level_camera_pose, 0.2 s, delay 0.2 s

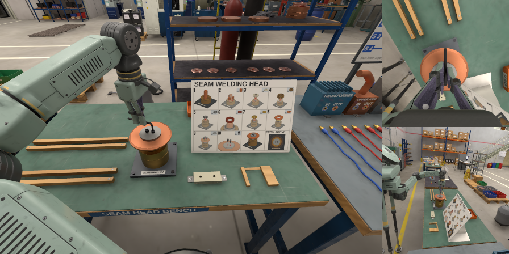R -171 336 443, -1 100 0, 29 0 96, 5. Base. Head -4 40. Camera 538, 0 64 77, 100 0 0
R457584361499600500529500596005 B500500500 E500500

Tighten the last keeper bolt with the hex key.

R457581363500600500555500583000 E499500
